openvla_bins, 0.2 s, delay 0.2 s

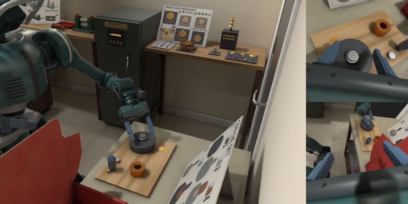R -365 68 735, 56 14 82, 83 -14 -55, 110. L -41 124 1038, 34 90 -26, -88 21 -43, 74. Camera 700, 3 -87 -50

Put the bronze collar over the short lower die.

128 128 128 128 128 128 255 124 144 104 128 149 140 171
